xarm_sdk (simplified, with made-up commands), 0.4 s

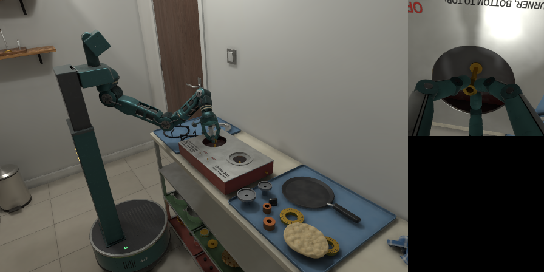R 472 -412 95, 8 -11 -99, 43 90 -6, 12, tips 0 -19 151, 5 3 151, -16 9 152. Base. Camera -194 -1537 789, 43 78 -46, 86 -51 -7
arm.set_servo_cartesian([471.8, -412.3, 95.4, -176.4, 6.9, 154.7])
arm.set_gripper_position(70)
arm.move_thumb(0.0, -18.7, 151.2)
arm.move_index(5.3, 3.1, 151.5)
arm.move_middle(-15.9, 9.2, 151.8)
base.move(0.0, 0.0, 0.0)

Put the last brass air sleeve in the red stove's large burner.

arm.set_servo_cartesian([472.3, -411.2, 85.8, -176.4, 6.9, 154.7])
arm.set_gripper_position(0)
arm.move_thumb(0.0, -10.7, 147.5)
arm.move_index(-0.8, 0.0, 147.8)
arm.move_middle(-3.9, 4.2, 145.8)
